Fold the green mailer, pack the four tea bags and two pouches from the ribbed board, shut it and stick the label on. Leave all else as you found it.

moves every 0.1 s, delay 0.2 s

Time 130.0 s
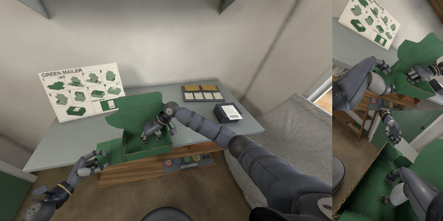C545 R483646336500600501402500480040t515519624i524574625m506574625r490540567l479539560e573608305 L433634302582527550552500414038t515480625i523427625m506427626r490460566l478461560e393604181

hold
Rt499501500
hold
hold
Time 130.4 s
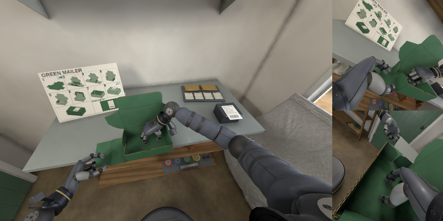C545 R483646336499600500402500480040t515519624i524574626m506574625r490540567l479539560e573608305 L433633302582526551553500415038t515480625i523427625m506427626r490460566l478461560e394604181

L499501503
hold
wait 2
L504503493500491500500
L508506485501483499500
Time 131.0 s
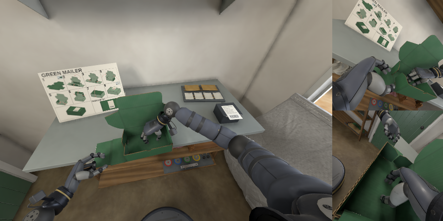C545 R483646336499600500402500480040t515519624i524574626m506574625r490540567l479539560e573608304 L433633302582526551553500415038t515480625i523427625m506427626r490460566l478461560e394605181

Ri500505500 L510507480502479498500
L511507480502479498500
Rt499502500 L508516486502483497500e603518478
L504528493503488496500e602520499
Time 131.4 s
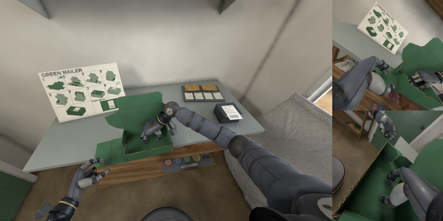C545 R483646336500600500402500480040t515519624i524574625m506574625r490540567l479539560e573608305 L436636296568523570572501430038t515480625i523427625m506427626r490460566l478461560e420610166

Rt499501500 L502535497505492496500e586518514
L501536503505495496500e553516522
L498536509505498496500e522518525
Ri500503501 L495525516e498517521
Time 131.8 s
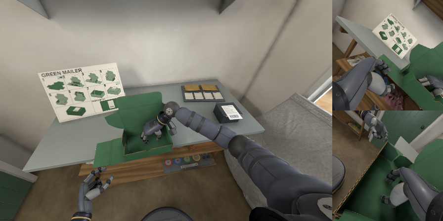C545 R483645336500600501402500480040t515520624i524575625m506574625r490540567l479539560e573608305 L437647292556516581582500443038t515480625i523427625m506427626r490460566l478461560e456617170

L493510521e485514515
Ri500503501 L494497521e481510509
L495488517500500500500e481505504
L497478511e479499496
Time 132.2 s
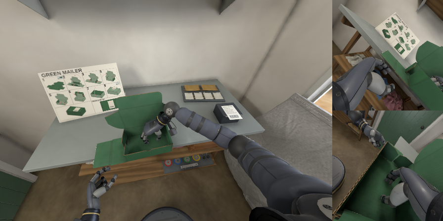C545 R483646336500600500402500480040t515519624i524575625m506574625r490540567l479539560e573608304 L436655299556511582583500444038t515480625i523427625m506427626r490460566l478461560e453624177

Rt499501501 L498470505499500501500i501500500e476493489
L498465503498502503500e464489487
L499463504498504505500e449487490
L501469507500509509500e440489499
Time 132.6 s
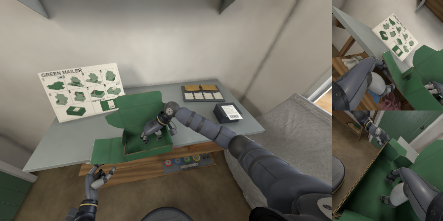C545 R483646336500600500402500480040t515519624i524575625m506574625r490540567l479539560e573608304 L435644303556512582583501444038t515480625i523427625m506427626r490460566l478461560e441622174

Rt499500500i500503500 L502477511503515514500e437490510
L503482514504518516500
L504483515504519517500
Ri500503501 L505485514504519517500
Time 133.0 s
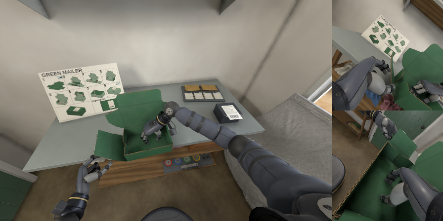C545 R483646336500600501402500480040t515519625i524575625m506574625r490540567l479539560e573608305 L436632305566521572571514431038t515480625i524427625m506427626r490460566l478461560e414616177

L507486514504519517500i500499500
L510488515503519517500
L513489515503519517500
L514491515503518517500
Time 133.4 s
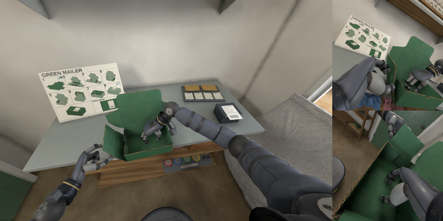C545 R483646336500600501402500480040t515519625i524574625m506574625r490540567l479539560e573608305 L439626310577536553542534416038t515480625i524427625m506427626r490460566l478461560e389608191

L516493515503518517500
L517494513503518517500
L516495512503518517500e475470545
L514496511503518517500e483475542
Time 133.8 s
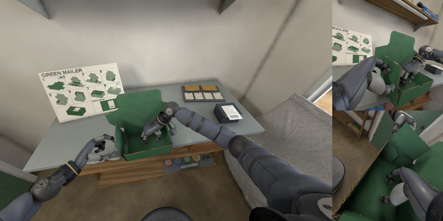C545 R483646336500600501402500480040t515519625i524574626m506574625r490540567l479539560e573608305 L446623315577554534508545411038t515480625i524427625m506427626r490460566l478461560e373595211

L513497510503518518500e489481537
L513498508503518518500
L512500506503518518500i501498501
Rt500501499 L510502505503518518500
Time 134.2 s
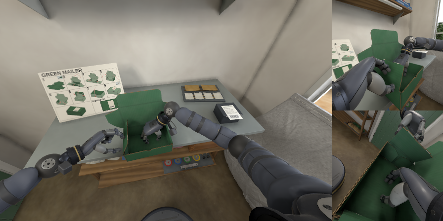C545 R483646336500600500402500480040t515519625i524574626m506574625r490540567l479539560e573608305 L452622318567572517472546416038t515480625i523427625m506427626r490460566l478461560e368587227

L508503505503518518500
L506505506502518517500
Rt500502500 L505506506502519517500
Ri501504500 L503508506503519518500
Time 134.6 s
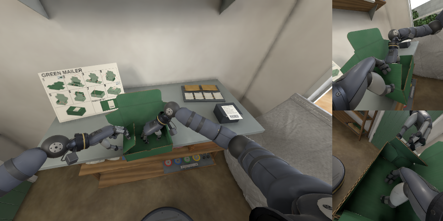C545 R483646336499600500402499480040t515518624i524574625m506574625r490540567l479539560e573608304 L455623319549587505439538430039t515480625i524426626m506427626r490460566l478461560e370589238

L502509506503518518500i500501500
L500511506503518518500i499501499m501499500
Ri500501500 L499513506503518518500
Rt500506500i499497500m500497500r500500498l500500499 L498513505502517516500
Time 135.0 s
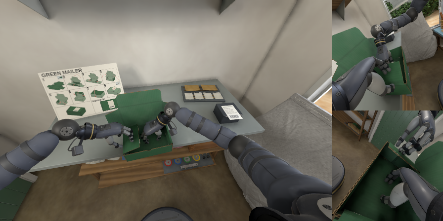C545 R483646336500600500402500480040t515519624i524575625m506574625r490540567l479539560e573608305 L455626321525597499415521452039t515480625i524426626m506427625r490460566l478461560e374591251

Rt501511499i499494500m500495499r500500497l500500497 L498512505501515514500m500501500
Rt501513498i499493499m500494498r500500497 L498508504501510510500
Rt501512498m500497499r500500497l501500497
Rt500505500i500496500m500500501r500500497 Lm499501501
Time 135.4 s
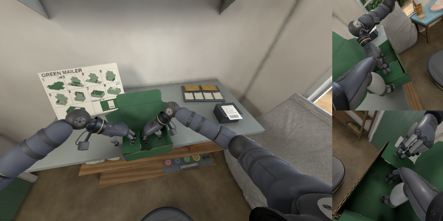C545 R483646336500600501402500480036t515522624i524574625m506571624r490540564l479539558e573608305 L454631322502600499403502475039t515480625i523427625m507426625r490460566l478461560e378591260

Rt500498501i500498500m500503501r500500497l501501498
Rt500496501i500499501m500503501r500500497l500501498
Rt499494501i500500501m500503500r500501498 Lt500498500i500501500m499503500
Rr500501500l500500501 L500506506t500495500i500509500m500506500
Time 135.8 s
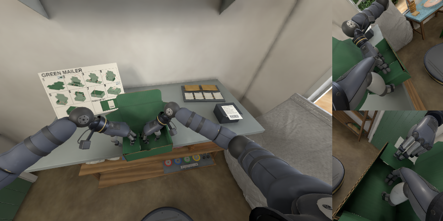C545 R483646336499600500402499480028t516528623i524573625m506571624r490540561l479540555e573609304 L454631322500600500403500477039t515480625i523427625m507426626r490460566l478461560e379591261

Rt499493501i500501500m500501500r500501502 L500509511t500495500
Rl500500502 L499510510t500495500i500504500m500506500
Rr500500502l500500502 L498508505t500499500m500501500
Rm500501501r500499502 L497507502t500492498i500503499m499503498r500500499l500500499
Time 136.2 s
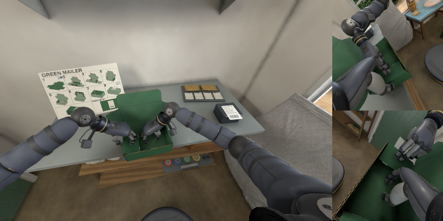C545 R483646336499600500402499480030t516527623i524572625m506573625r490541561l479540555e573609304 L454633325500600500403500477030t515476625i524433625m507430626r490460566l478461560e380592262

Rl500499502 L496507501r500500498l501500498
Rr500500502 L497507501t500494499r500500497
L498506502t500497500l500500498
Rt499493502 L499507502i499503500
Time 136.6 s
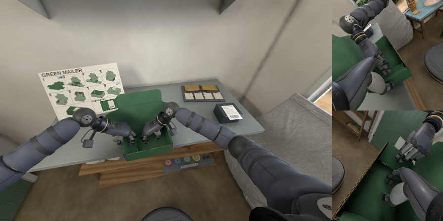C545 R483646336499600500402499480030t516527623i524572625m506573625r491540563l479539557e573609304 L453635325500600500403500476024t515472624i524434625m506432624r490460565l479461558e380592261

L499507501
L499506501t500498499m501501501
Rl500500501 Lt500495499i500504499m500503500r500499499
Li500505499
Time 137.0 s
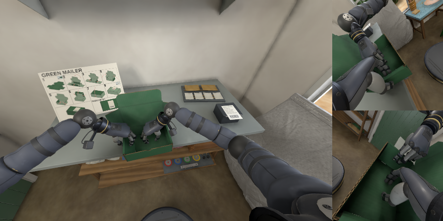C545 R483646336499600501402499480030t516527623i524573625m506573625r491541565l478539558e573609304 L453636325500600500403500476022t515471624i523435625m506434624r490460563l478461557e380593261

Lt501494499i500506499m500504499l501499499
Lt501493498i499506499m500504499r499500499
Lt501491498i499506499m500504499r499500498l500499498
Lt501490497i499506498m500504499
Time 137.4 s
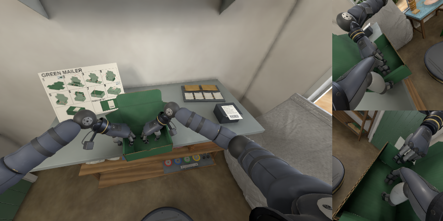C545 R483646336499600501402499480030t516527623i524573625m506573625r490541565l478539559e573608304 L453637325500600500403500476018t515469624i524437625m506436624r490459562l479460556e380593261

Lt501489497i499507498m500504499r500499498l500500498
Lt501488497i499507498m500504499r500499498
L499501501t501487497i499508498m500505499
L498501501t501486496i499509498m500506498
L498502501t501485495i499510497m499507497
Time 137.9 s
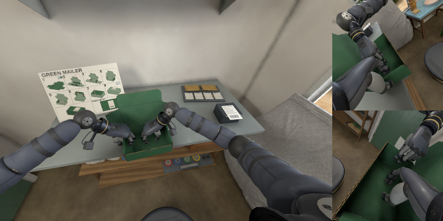C545 R483646336499600501402499480030t516527623i524572625m506573625r490541565l478539559e573608304 L452637325500600500403500476015t515468623i523438625m506438624r490458559l478460554e380593261

Lt501484495i498512496m499509497
hold
Lt502482494i498513496m500510496
hold
Lt502480492i498514495m500511495r500500499l500499499
hold
Lt503478492i498515495m499512495r500499499
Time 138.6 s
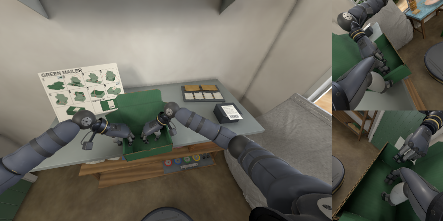C545 R483646336499600501402499480030t516528623i524573625m506573625r490541565l478539559e573608304 L452637325500600500403500476014t515467623i523438625m507438624r490458559l478459553e380593260

L498502501500500499500t503477491i498515494r500499499
L498501501501500496500
L497500501501500494500t503475490i497516494m499513494r500500499l501500499e495498492
L497498501501500493500
L497497501502500492500t503474489i497517493m500514493
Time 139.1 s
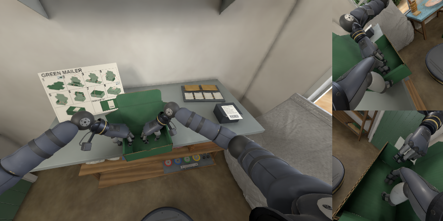C545 R483646336499600501402499480030t516528623i524573625m506573625r490541565l478539559e573608304 L452637325505600501403505476013t515466623i524438625m506438625r490458558l478459553e379593258

L497496501502499491500
L497495501502499492500t504472488i498520492m499517492r500499499l500499499
L498494501502500493500
L498494501502500494500
